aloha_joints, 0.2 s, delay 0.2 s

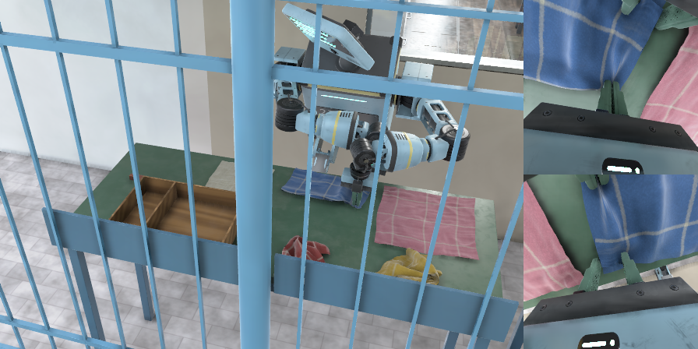R joints 123 -13 -93 80 92 -89 98, 406 148 13, 0 -5 -100, -9 -99 5, 38. L joints 119 31 -88 97 91 -92 -114, 514 129 14, -7 -1 -100, 0 100 -1, 2. Torso joints 341. Base. Camera 2024 281 1170, -78 -25 -58, -31 95 0
[2.074, 0.542, -1.538, 1.691, 1.597, -1.605, -1.991, 0.02, 2.147, -0.222, -1.631, 1.402, 1.613, -1.559, 1.715, 0.34, 0.341, 0.000, 0.000, 0.000]

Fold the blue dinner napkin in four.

[2.069, 0.540, -1.542, 1.686, 1.595, -1.602, -1.993, 0.03, 2.147, -0.214, -1.639, 1.416, 1.609, -1.566, 1.721, 0.27, 0.341, 0.000, 0.000, 0.000]
